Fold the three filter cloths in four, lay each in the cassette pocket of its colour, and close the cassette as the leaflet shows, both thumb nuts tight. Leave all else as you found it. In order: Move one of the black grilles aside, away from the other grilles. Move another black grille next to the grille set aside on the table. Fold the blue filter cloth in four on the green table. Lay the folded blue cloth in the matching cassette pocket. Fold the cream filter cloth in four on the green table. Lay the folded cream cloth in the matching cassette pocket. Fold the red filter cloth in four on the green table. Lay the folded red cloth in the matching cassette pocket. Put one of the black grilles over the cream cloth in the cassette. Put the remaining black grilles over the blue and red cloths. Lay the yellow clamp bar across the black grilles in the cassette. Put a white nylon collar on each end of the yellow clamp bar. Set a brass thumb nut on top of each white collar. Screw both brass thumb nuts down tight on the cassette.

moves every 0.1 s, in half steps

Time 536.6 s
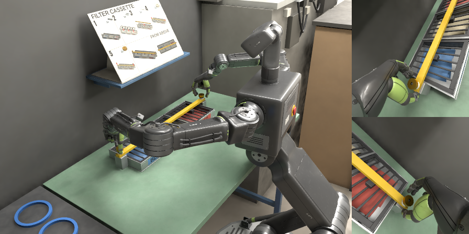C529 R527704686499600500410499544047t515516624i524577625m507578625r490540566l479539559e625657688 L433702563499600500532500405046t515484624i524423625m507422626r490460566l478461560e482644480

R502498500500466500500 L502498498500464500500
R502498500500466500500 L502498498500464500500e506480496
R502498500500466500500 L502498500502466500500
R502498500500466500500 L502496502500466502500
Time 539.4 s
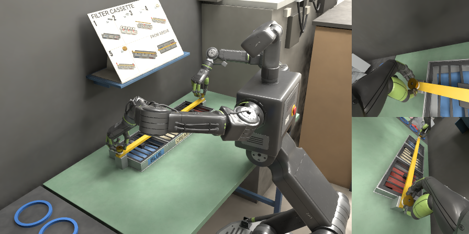C529 R527704686500600499429499430025t515527624i524566625m506567624r490540564l479540558e614660689 L433702563500600499600500499024t515473624i524434625m506434625r490460564l479461558e479633492

R500498498500508500500t503525491m500490496r500500497l501500497 L502498498502508500500t503475491i498512496m499512495r500500497
R500496498500522500500t503526491i498486496m500488496r500500497e518492499 L500496498502522500500t503475491i498513496m500513495r500500497l501500497
R500496496500532500500l501501498 L500496498500532500500r500500497
R500496496500534500500r500500497l500500498 L500496500500534500500l500500498
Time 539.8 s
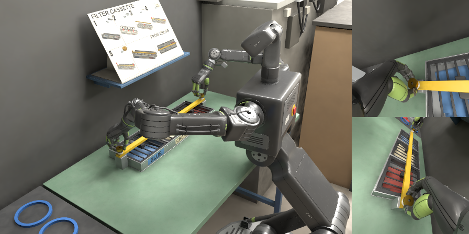C529 R527704686500600499418500443023t515527624i523565625m506566624r490540561l479540555e618659689 L433702563500600499598500482022t515472624i524434625m506435625r490460561l479461555e480634488

R502496498500534502500i499487496l500500498 L502496500500534500500t502477492i499512497m500511496r500500497l500500498
R502496498500534502500t503525491i499488496m499490496r500501497l500500498 L502498500502534500500t502479493i499511497m500510496l500500498
R500496498500536500500t503523492i499489497m499491497r500501497l500501498 L502498500502534500500t501481494i499510497m500510497r500499497l500499498
R500496498500536500500t504522493i498490497l500501498 L502498500500534500500t501482495i498509498m500509497e507502484
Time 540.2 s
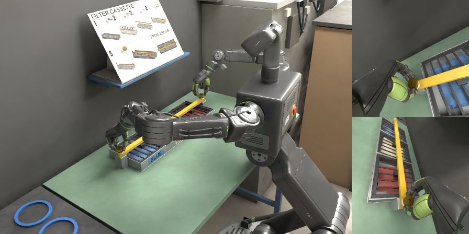C529 R527704686500600499406500467023t514527624i524565625m506566624r490541558l479540553e623658688 L433702563500600499591500457023t515472624i524434625m506435625r490459558l479460553e482636483

R500496498500534500500t504521493m500492497r500501498 L502498500500536500500t501484495m500508497l500499499
R500496498500534500500t504520494l500501499 L502498500502536500500t501485496i499508498r499499499l500499499
R500496498500534502500i499491497r500501499l500501499 L502498498502534500500t502486496i499507498m499507497
R502496498500534502500r500501499 L502498498500534498500r500499499l500499499
